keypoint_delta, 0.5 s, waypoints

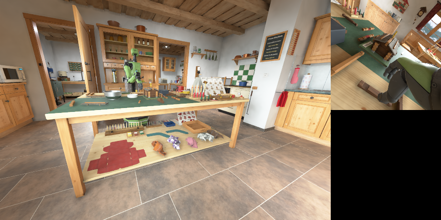R -340 142 1555, 0 100 -1, 43 -1 -90, 50, tips 15 14 124, 23 79 125, 6 79 125, -10 40 66. Base. Camera 988, 1 27 96, 100 -2 0

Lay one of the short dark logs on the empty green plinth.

R500516499498499506502500498t500500500i500500500m500500500r500500500 B500500500
